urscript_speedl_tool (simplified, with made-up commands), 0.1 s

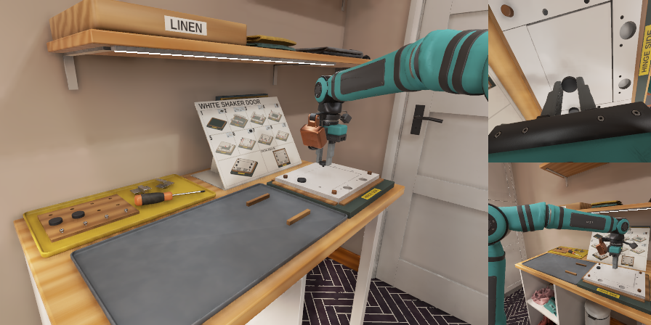R 264 264 878, -1 100 0, 70 0 -71, 25. Base. Camera 352, 0 30 95, 100 -1 0

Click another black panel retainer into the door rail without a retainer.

speedl(in_tool([0.212, 0.094, 0.028, 0.00, 0.00, 0.00]), a=5)
rq_move(255)
set_base([0.000, 0.000, 0.00])
